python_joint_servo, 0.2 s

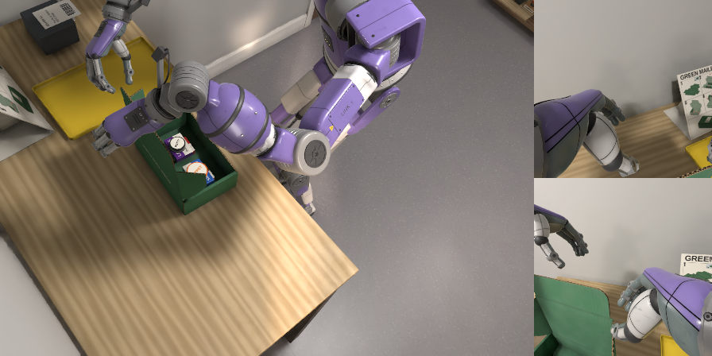R joints 107 38 -72 91 80 -49 51, 613 -8 260, -8 59 -80, 97 22 6, 30, tips 15 24 124, 21 70 126, 4 69 125, -12 70 122. L joints 98 32 -35 85 52 -87 52, 662 157 322, 9 -43 -90, -98 -21 0, 65, tips 15 -6 124, 21 -87 126, 4 -87 126, -13 -88 122. Torso joints 407. Base. Camera 758 765 1201, -32 -39 -87, -88 45 13
right.servo_j([1.875, 0.656, -1.261, 1.589, 1.390, -0.847, 0.882])
right.gripper.move(0.030)
right.move_thumb(0.015, 0.024, 0.124)
right.move_index(0.021, 0.070, 0.126)
right.move_middle(0.004, 0.069, 0.125)
right.move_ring(-0.012, 0.070, 0.122)
left.servo_j([1.713, 0.555, -0.618, 1.485, 0.900, -1.516, 0.908])
left.gripper.move(0.065)
left.move_thumb(0.015, -0.006, 0.124)
left.move_index(0.021, -0.087, 0.126)
left.move_middle(0.004, -0.087, 0.126)
left.move_ring(-0.013, -0.088, 0.122)
torso.move(0.407)
base.move(0.000, 0.000, 0.000)

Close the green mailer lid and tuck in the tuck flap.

right.servo_j([1.853, 0.635, -1.260, 1.575, 1.378, -0.842, 0.975])
right.gripper.move(0.031)
right.move_thumb(0.015, 0.024, 0.125)
right.move_middle(0.004, 0.070, 0.126)
left.servo_j([1.721, 0.451, -0.649, 1.453, 0.825, -1.537, 1.064])
left.gripper.move(0.066)
